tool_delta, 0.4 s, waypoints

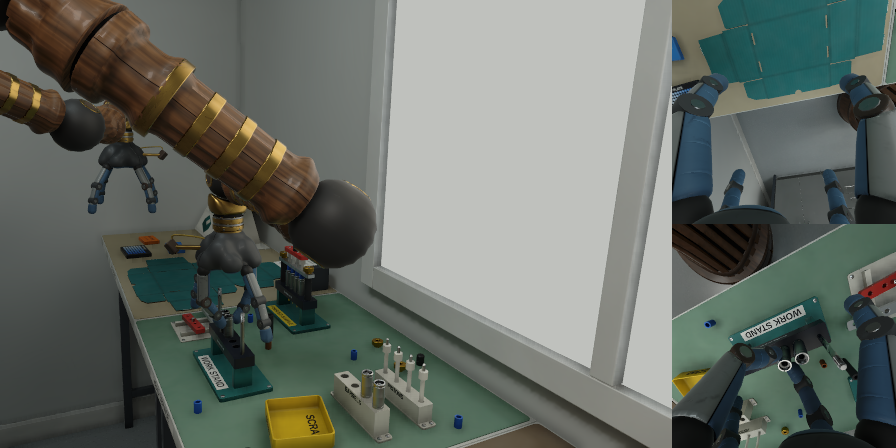R -200 407 996, 0 100 0, 67 0 74, 16, tips 0 -17 179, 115 0 177, 0 19 179, -116 0 177. L -610 280 1529, 0 100 0, 88 0 -48, 195, tips 0 110 179, 110 0 179, 0 -110 179, -110 0 179. Camera 520, 1 20 98, 100 -4 0

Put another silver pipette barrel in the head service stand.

R499500482500500500511t500495499i515500492m500504499r484500492 L500500500500500500500
